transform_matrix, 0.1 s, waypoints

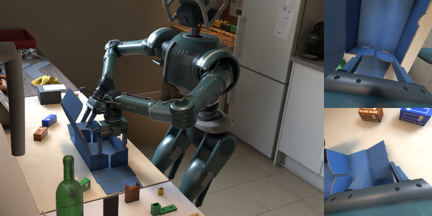R 434 -236 805, 53 9 -85, -6 -99 -14, 67. L 447 119 847, 0 0 -100, -100 3 0, 87. Base. Camera 989 1398 1602, -47 -80 -38, -87 48 6
right matrix: 0.849 -0.057 0.526 0.434 -0.121 -0.989 0.088 -0.236 0.515 -0.138 -0.846 0.805; gripper: 0.067
left matrix: -0.029 -1.000 0.000 0.447 -1.000 0.029 -0.004 0.119 0.004 0.000 -1.000 0.847; gripper: 0.087
base: 0.000 0.000 0.000

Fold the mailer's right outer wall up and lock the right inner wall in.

right matrix: 0.795 -0.349 0.496 0.444 -0.440 -0.895 0.076 -0.218 0.418 -0.279 -0.865 0.855; gripper: 0.066
left matrix: -0.017 -1.000 -0.014 0.447 -1.000 0.017 -0.005 0.119 0.005 0.014 -1.000 0.832; gripper: 0.088
